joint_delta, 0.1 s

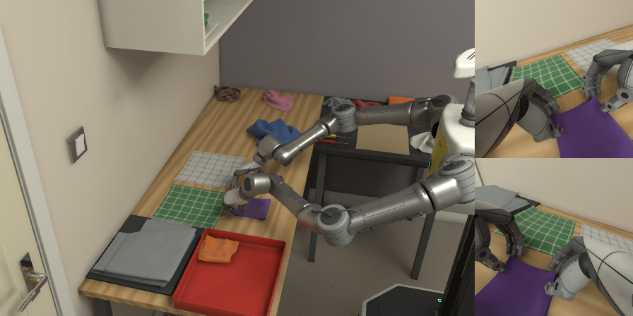R joints 68 30 -75 69 57 -44 70, 812 -40 27, -9 36 -93, 100 1 -10, 27, tips 15 29 134, 25 72 135, 6 72 135, -11 73 132. L joints 60 28 -59 69 50 -53 61, 811 62 27, -9 -35 -93, -99 0 10, 28, tips 15 -29 135, 25 -73 135, 6 -73 136, -11 -72 132. Torso joints 679. Base. Camera 438 1518 1195, 21 -82 -53, -97 -25 0

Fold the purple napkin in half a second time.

R493501501506473509515501t500500500i500501500m500500500r500500500 L491502500509476513512501t500500500r500500500 B500500500
